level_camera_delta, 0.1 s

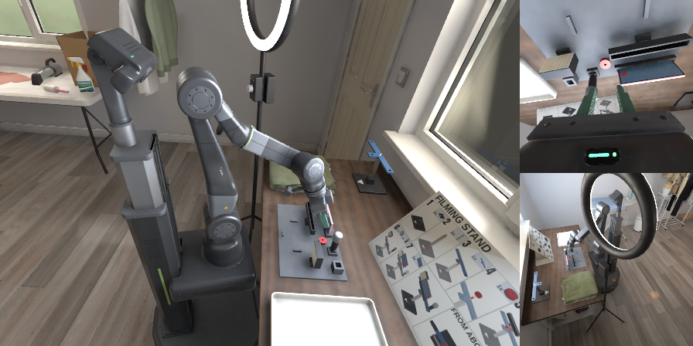R 260 616 598, 42 91 -6, 14 0 99, 37. Base. Camera 743, 4 59 81, 100 -6 0

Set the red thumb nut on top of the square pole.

R500521500 B500500500
